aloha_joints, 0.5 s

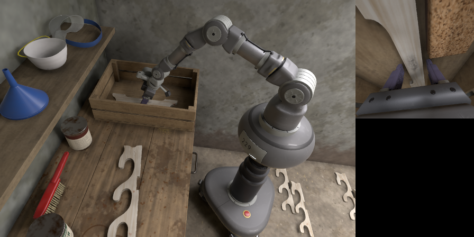R joints 62 65 9 80 2 13 -24, 419 -535 831, 33 -26 -91, 62 79 0, 59. Torso joints 175. Camera 789 323 1690, -39 -56 -73, -85 53 5
[1.089, 1.131, 0.163, 1.391, 0.042, 0.223, -0.423, 0.63, 0.175]

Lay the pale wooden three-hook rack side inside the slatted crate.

[1.089, 0.925, 0.185, 1.487, 0.038, 0.335, -0.429, 0.59, 0.175]
